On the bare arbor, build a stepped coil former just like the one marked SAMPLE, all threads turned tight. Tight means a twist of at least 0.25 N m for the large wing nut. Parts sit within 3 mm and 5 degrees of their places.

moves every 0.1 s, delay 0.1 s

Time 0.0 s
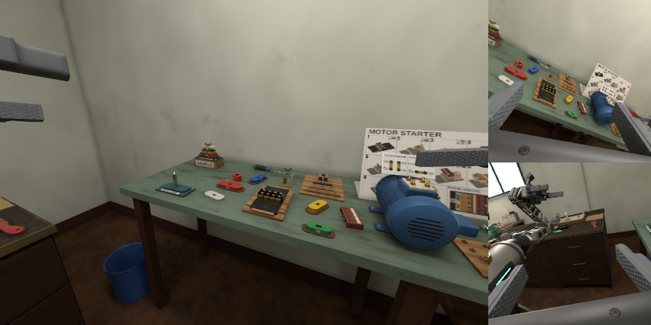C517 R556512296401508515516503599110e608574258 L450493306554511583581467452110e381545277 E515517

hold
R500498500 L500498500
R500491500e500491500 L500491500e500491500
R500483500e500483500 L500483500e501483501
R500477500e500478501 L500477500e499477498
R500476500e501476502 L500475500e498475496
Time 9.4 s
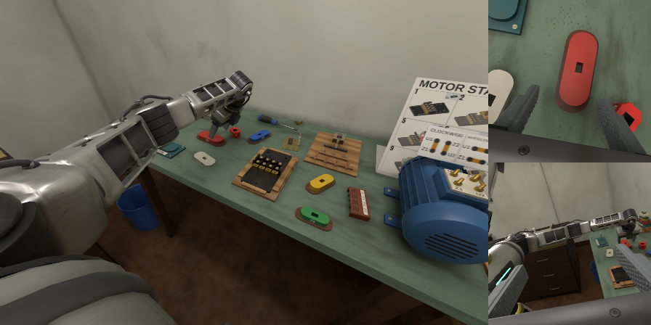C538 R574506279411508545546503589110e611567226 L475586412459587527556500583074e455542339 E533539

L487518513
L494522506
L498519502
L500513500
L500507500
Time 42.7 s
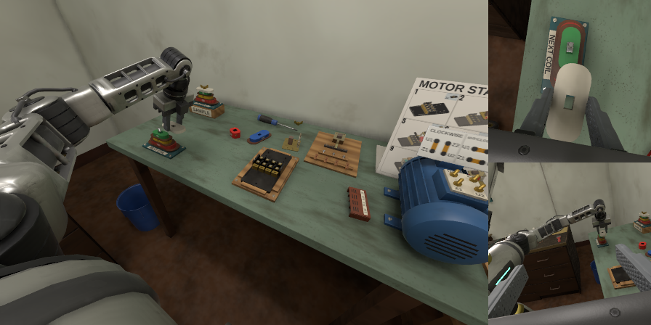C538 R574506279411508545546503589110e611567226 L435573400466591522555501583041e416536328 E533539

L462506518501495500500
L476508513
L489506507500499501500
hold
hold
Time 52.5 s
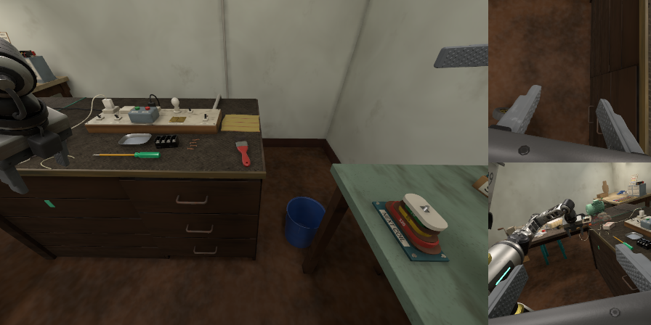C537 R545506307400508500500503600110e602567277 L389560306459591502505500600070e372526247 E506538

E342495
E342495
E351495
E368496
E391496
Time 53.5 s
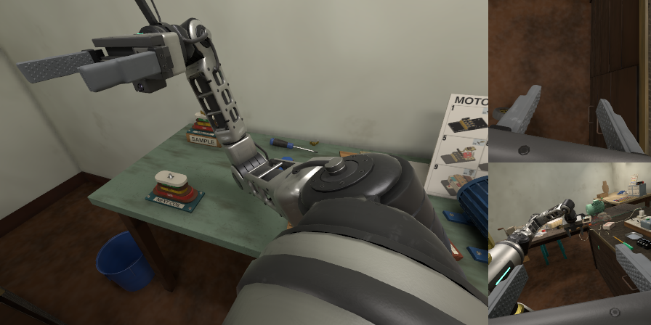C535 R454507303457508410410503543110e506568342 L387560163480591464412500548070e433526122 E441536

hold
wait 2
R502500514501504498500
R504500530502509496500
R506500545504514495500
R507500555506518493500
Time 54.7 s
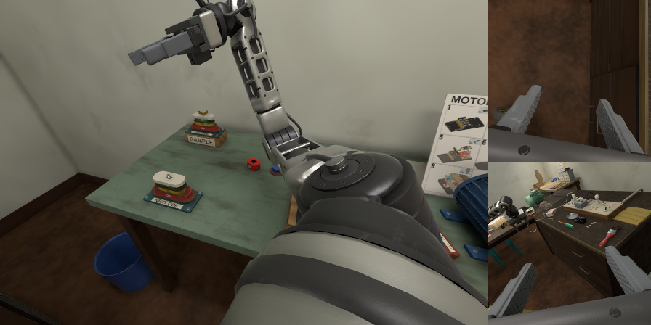C535 R460507347423534445446512583062e531549354 L387560162480591464412500548070e433526122 E441536

R511502567507529485500e522469504
R512502567506530485500
R513503566505530485500
R517505563504530485500
R522508561503530485500
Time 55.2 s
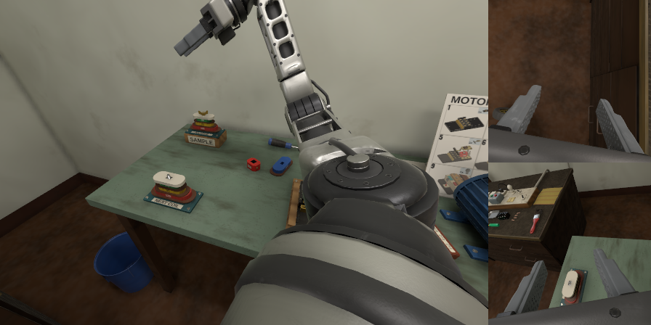C535 R466508380419558489495511599059e537536355 L387560163480591464412500548070e433526122 E441536

R528512557502530485500
R534516552501531486500
R540521546501532487500
R545525539500532488500
R549529531499531489500
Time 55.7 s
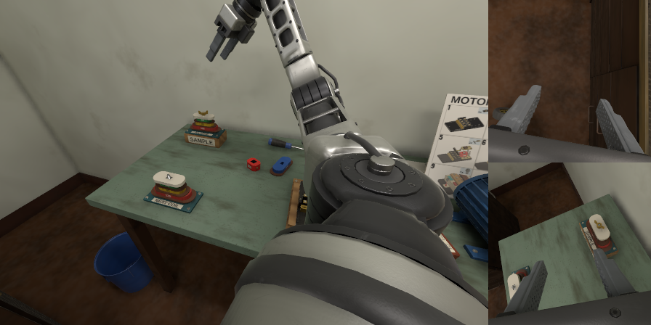C535 R487517412448578535557501582059e543530354 L387560162480591464412500548070e434526122 E441536

R553532523498531491500
R555534516498531493500
R555535510498530494500
R555535507497528496500
R554534506497526498500
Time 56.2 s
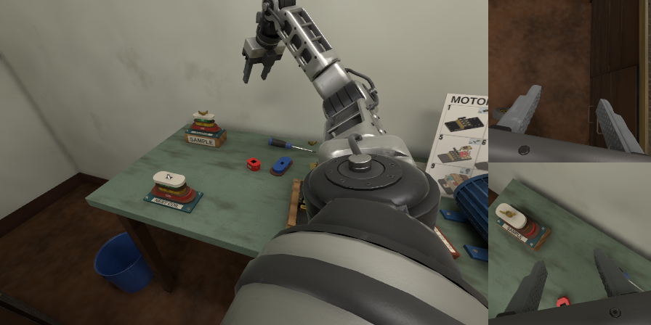C535 R517536422487585551593493536059e564528346 L387560162480591464412500548070e433526122 E441536

R553534506498521499500
R552535506499515501500
R551534506500508503500
R550534506501502503500
R549535507502500503500
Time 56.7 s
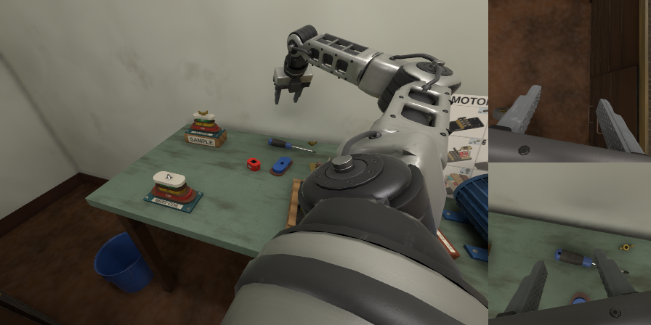C535 R546555426501586551600495508059e580518333 L387560163480591464412500548070e433526122 E441536

R547537508503500504500
R545539508502500503500
R543541508502500502500e506515497
R536544509e500516504
R526545509e494514509
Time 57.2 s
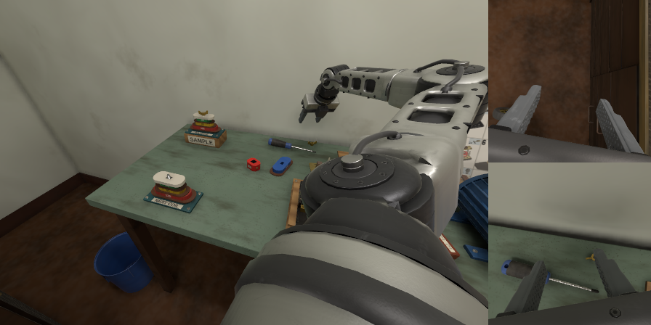C535 R569574430496584554600500507059e584521329 L387560163480591464412500548070e434526122 E441536

R514538507e492512511
R504528506e492510509
R501515503
R500505501
hold
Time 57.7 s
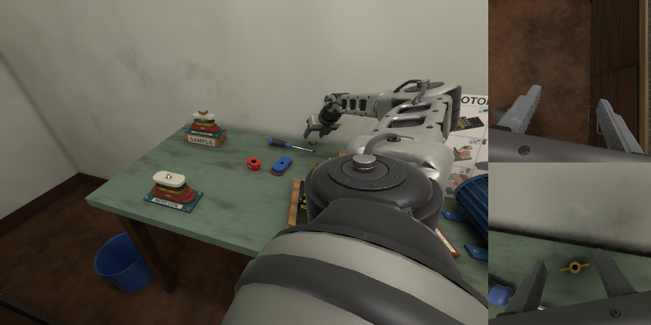C535 R577592433496584554600500508059e581527334 L387560162480591464412500548070e433526122 E441536

hold
R501509499
R502517498
R502516499
R501511500
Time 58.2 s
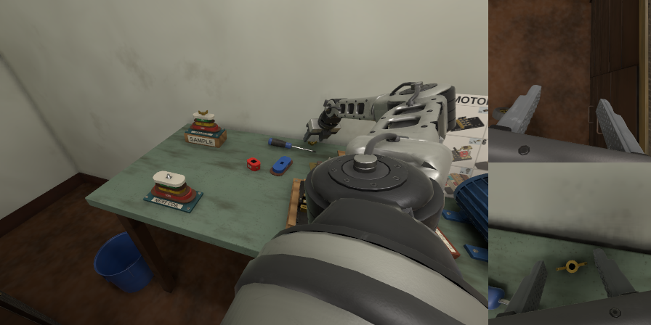C535 R577597433496584554600500508059e580527334 L387560163480591464412500548070e433526122 E441536

R500506500
hold
hold
R500500500500500500460
R500500500500500500460
R500500500500500500460
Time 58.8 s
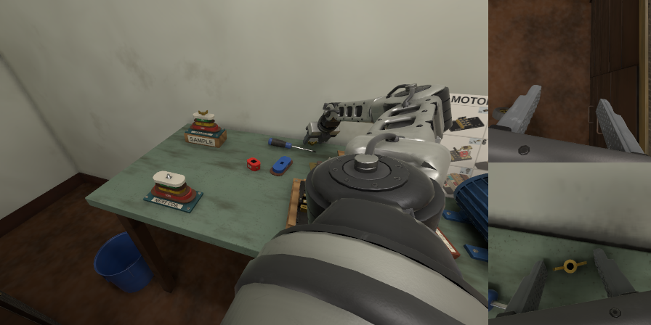C535 R577599433496584554600500508045e580528335 L387560163480591464412500548070e433526122 E441536

R500500500500500500490
R500500500500500500490
R500500500500500500490
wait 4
R500487500
R499473499
R494461496500496500500
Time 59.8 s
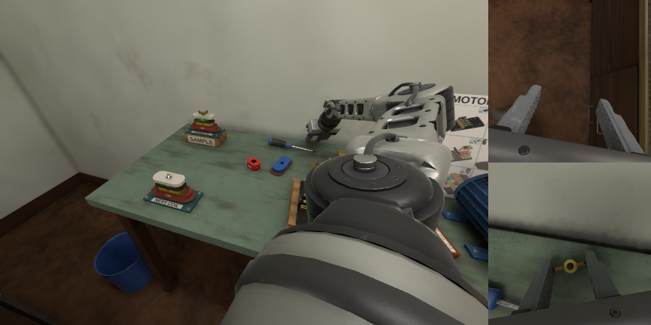C535 R577593433496584554600500507039e581526334 L387560162480591464412500548070e433526122 E441536

R485455492500490500500
R472459484500484500500e514493484
R459468478500478500500
R451479474500474501500
R446489470499473501500
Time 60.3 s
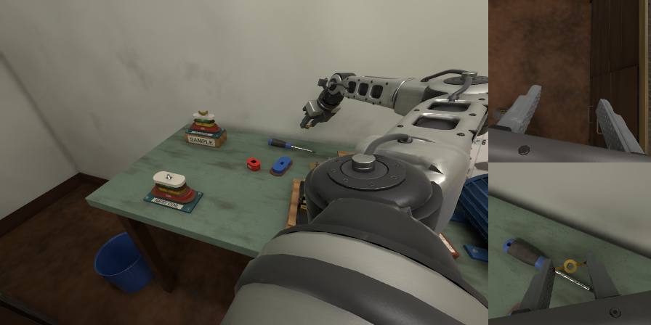C535 R560574423479584550592499540039e588522326 L387560163480591464412500548070e433526122 E441536

R445495469499472500500
R445497468500470500500e502508499
R445499468500469501500
R445499467499469501500
R446499467499468500500
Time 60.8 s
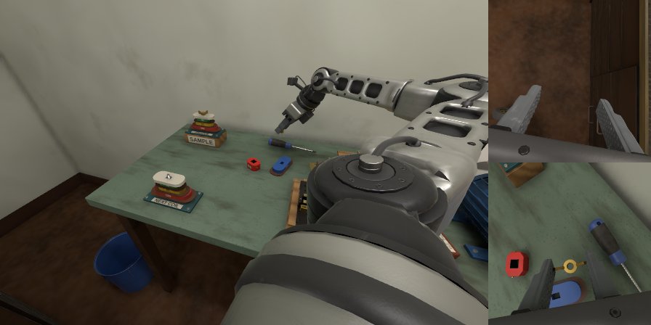C535 R529572405455584530556500583039e588525325 L387560162480591464412500548070e433526122 E441536

R448498468500468500500
R449498468500469501500
R450499468500469501500
R450499468500469500500
R450498467500469500500
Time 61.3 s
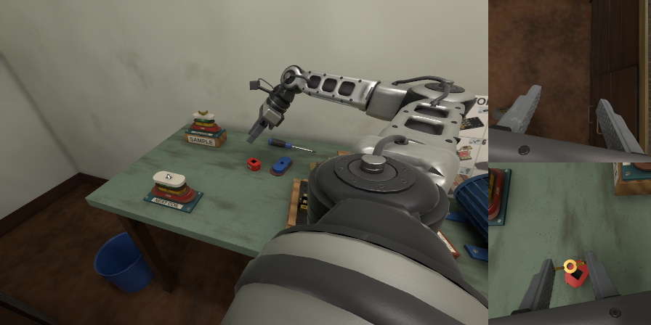C535 R501571388446584499498499600039e580527335 L387560163480591464412500548070e433526122 E441536

R451498467499469500500
R451498467499469500500
R451498467500470500500
R451498468500471500500
R451498468500473501500
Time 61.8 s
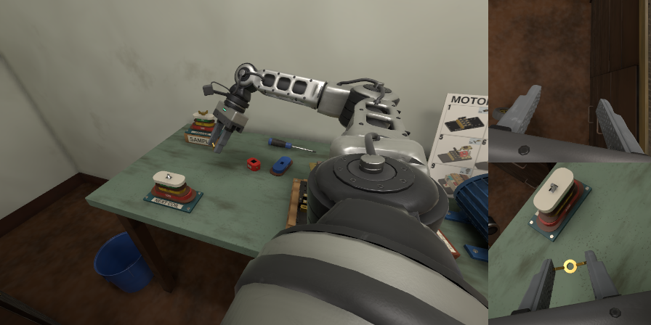C535 R473570369456584468442500582039e559531349 L387560163480591464412500548070e433526122 E441536

R452498469500474501500e450504518
R455500471500477500500e449501514
R459501474500481500500e453500509
R469505480500486500500e465502504
R480507487500492501500e477503502
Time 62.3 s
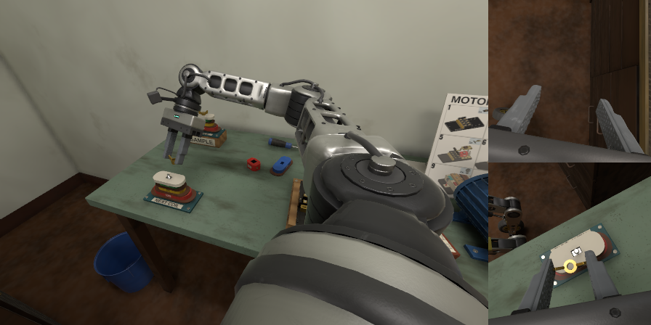C535 R451570355471584454416500554039e537533355 L387560162480591464412500548070e434526122 E441536

R491505494500497501500
hold
R500500500500500500500
hold
hold
R501501500
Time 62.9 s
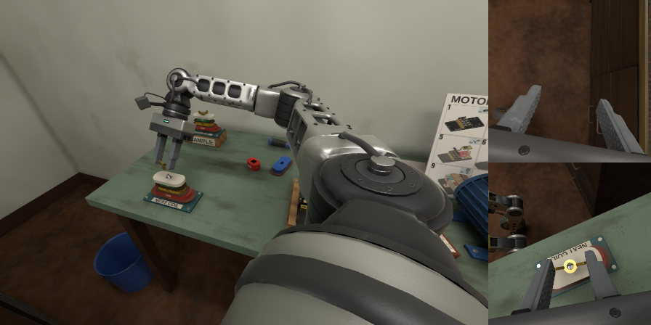C535 R448572353473584452413499549039e531533356 L387560163480591464412500548070e433526122 E441536

R502503500
R502504500
R501505500
R500506500
R500506500
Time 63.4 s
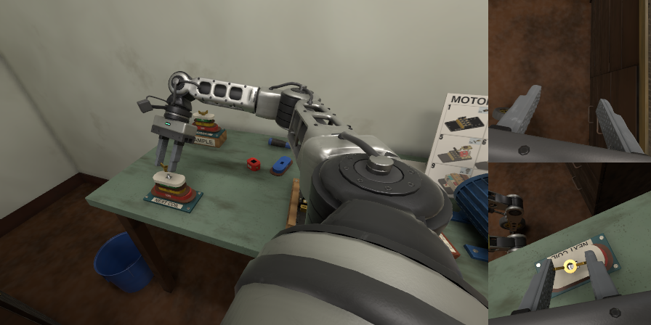C535 R448574353473584452413500549039e531534356 L387560163480591464412500548070e433526122 E441536

R500505500
R500505500
R500506500
R500506500
R500505500
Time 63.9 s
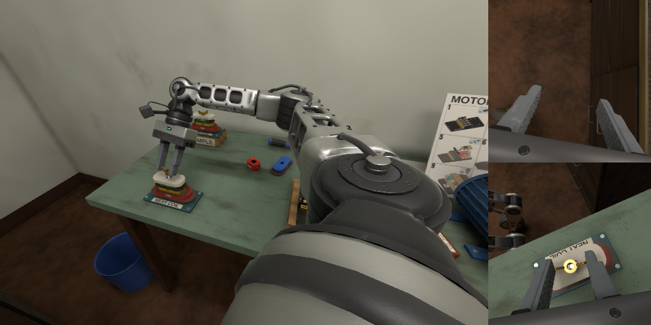C535 R448577352473584452413500549039e532535356 L387560163480591464412500548070e433526122 E441536

R500505500
R500506500
R501506500
R500500500500500500500
R501500500
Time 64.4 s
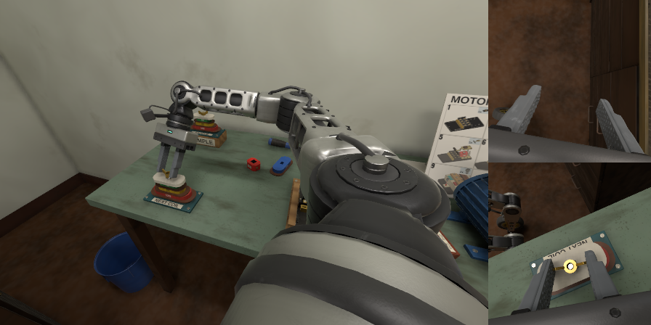C535 R448579353472583453413499549039e532536356 L387560163480591464412500548070e433526122 E441536

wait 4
R501500500500501499500
R501500500500507499500
R501501500500515499500
R501501500500518499500
R501501500500518499500
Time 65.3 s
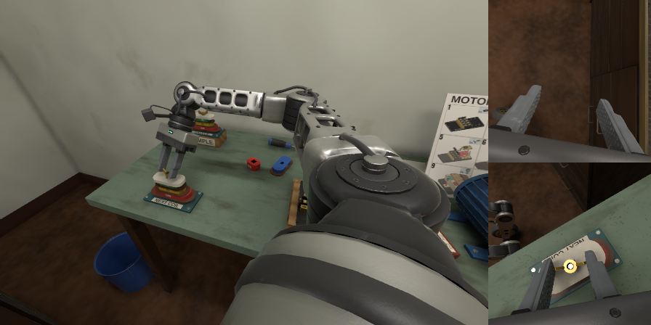C535 R448579353464584459424499565039e537535355 L387560163480591464412500548070e433526122 E441536

R501501500500518499500
R501501500500518500500
R501501500499518500500
R501501500499518499500
R501501500500518499500
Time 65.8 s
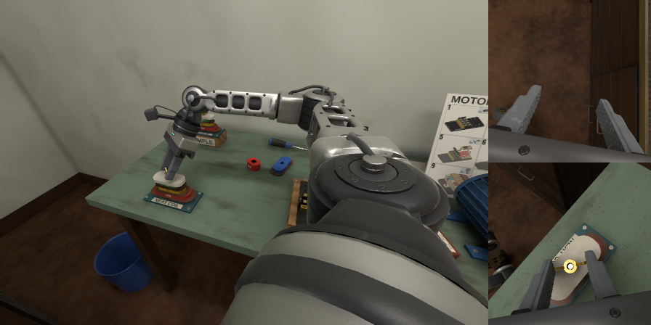C535 R448579353452584474450499587039e545534354 L387560163480591464412500548070e433526122 E441536

R501501500500518499500
R501501500499518499500
R501501500499518499500
R501501500500518499500
R501501500500518500500
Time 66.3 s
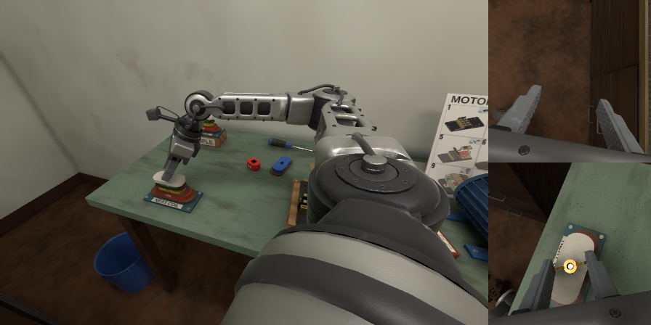C535 R447579354446584492483498599039e549534353 L387560163480591464412500548070e433526122 E441536

R501501500499518500500
R501501500499518499500
R501501500499518499500
R501500500499518500500
R501500500500518500500
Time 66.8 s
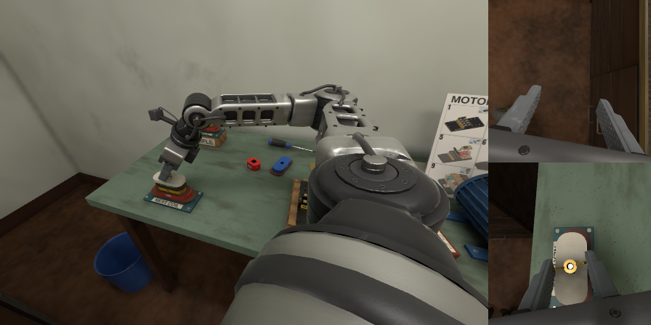C535 R448579354446584511517498598039e549534353 L387560163480591464412500548070e433526122 E441536

R501501500499518499500
R501501500499519499500
R501501500500519500500e489498503
R501501500500518500500
R501501500499518500500
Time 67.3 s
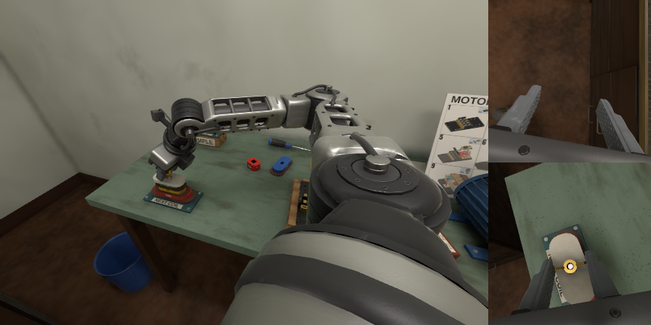C535 R448579354453583529550498587039e544534354 L387560163480591464412500548070e433526122 E441536

R501501500499518500500
R501501500499518499500
R501501500500518499500
R501501499500517500517
R501501499500510500500
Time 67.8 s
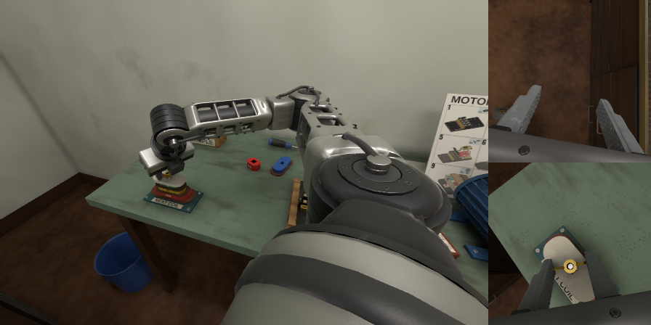C535 R448579355466584543576498565046e535535355 L387560162480591464412500548070e433526122 E441536

R500500500500503500500
hold
R500499500499501499500
R500500500494504497500
R500500500489508494500
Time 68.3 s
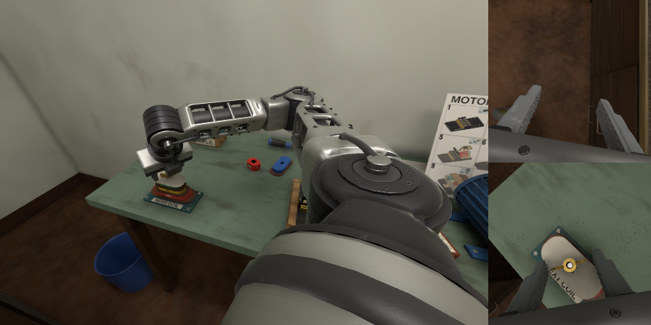C535 R448579355469585543579498561056e533535356 L387560162480591464412500548070e433526122 E441536

R501500500487510492500
R501501499487510492500
R501501499487509492500
R500501499487509493500
R500501499487510494500
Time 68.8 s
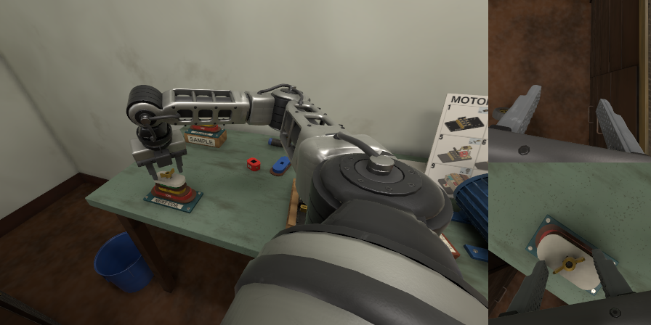C535 R449579354488596524589499546056e526534356 L387560163480591464412500548070e433526122 E441536

R501501499487510494500e491497500
R501501498486509494500 Le500500500
R501501499487512495500
R500501499492528498500
R500501500498544500500
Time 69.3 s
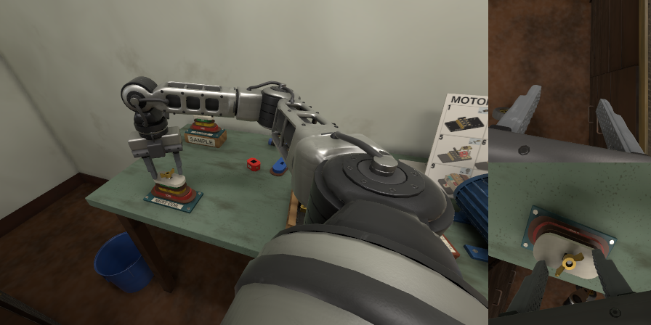C535 R449580354501600500599499515056e520533355 L387560163480591464412500548070e433526122 E441536

R500500500500550500500
R500500500500552500500
R500500500501552500500
R500500500501548500500
R500500500500530500500
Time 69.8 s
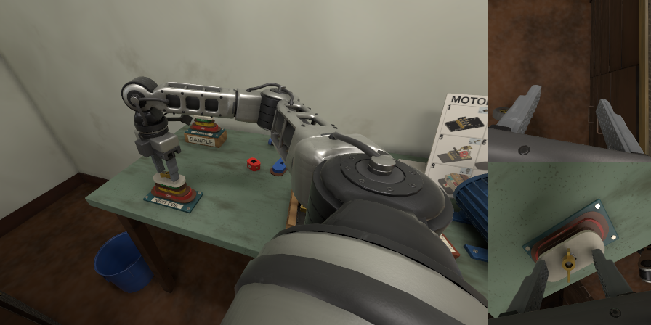C535 R449580354501600500569500428056e520534355 L387560162480591464412500548070e433526122 E441536

hold
hold
hold
R500500500500500500488
hold
hold
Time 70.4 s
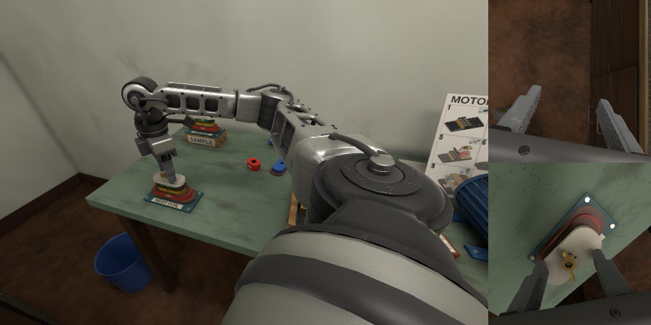C535 R449580354501600500562499422044e520534355 L387560162480591464412500548070e433526122 E441536

hold
R507500501500496500500
R519500503500490500500
R524500502500485500500
R520500498500484500500
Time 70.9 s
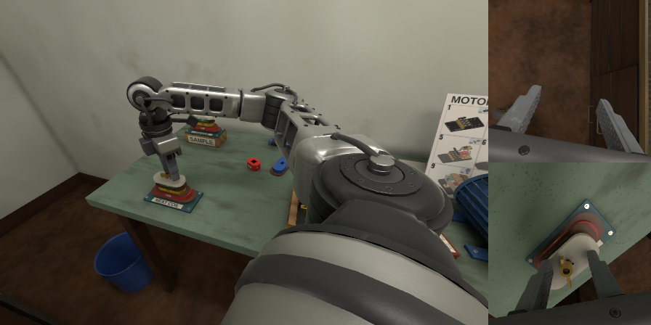C535 R454580354501600500570500429044e527534356 L387560163480591464412500548070e433526122 E441536

R513500492500484500500
R509500487500484499500
R502500484499483499500
R495500484499483500500
R490500487500484500500
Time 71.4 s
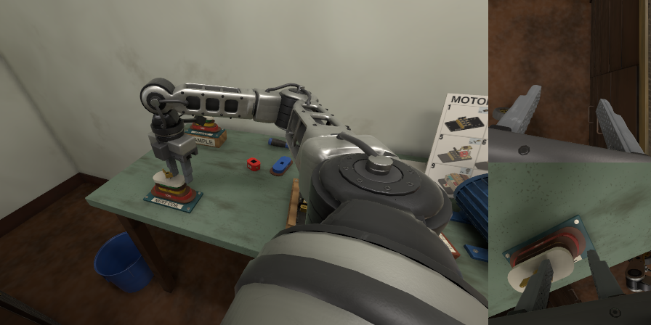C535 R459580350501600500587499451044e530534356 L387560162480591464412500548070e433526122 E441536

R486500493500484500500
R485500502500484500500
R486500509500484500500
R489500515499484501500
R494500522500484501500
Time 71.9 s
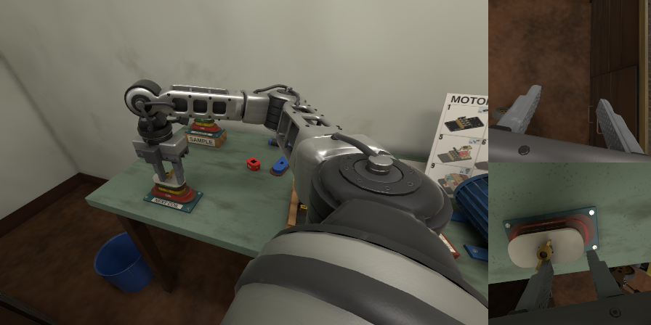C535 R453580348502600500598498480043e523535355 L387560163480591464412500548070e433526122 E441536

R501500525500484500500
R506500525500484500500
R510500520501484501500
R514500512501485500500
R515500503501485500500
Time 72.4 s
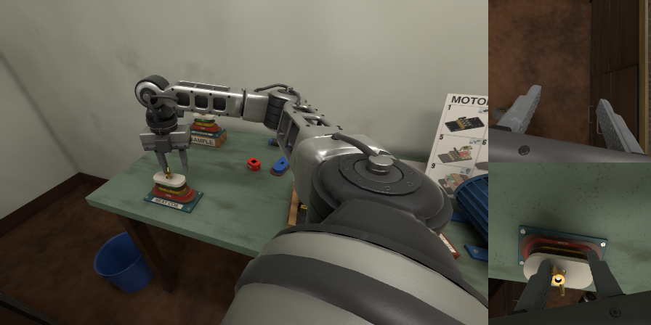C535 R454580360500600500599500515045e526535356 L387560163480591464412500548070e434526122 E441536

R515501494500484500500
R511500487500484499500
R506500483500484499500e505497500
R500500484500483500500e499498500
R492500488500484500500e491500500
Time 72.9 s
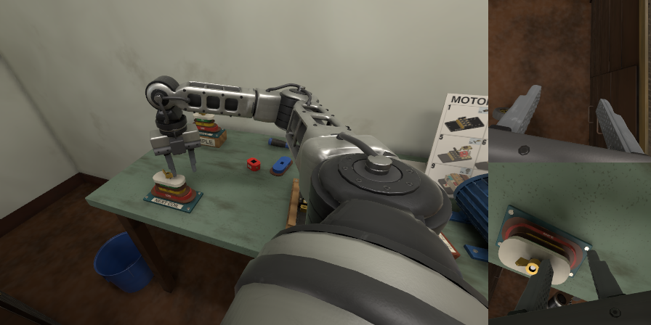C535 R460581355501600500590499544043e531534356 L387561163480591464412500548070e433526122 E441536

R486501494499484500500e485500500 Le500502500
R482501500499484500500
R480500506500484500500
R479500514500484500500
R483500519500484501500
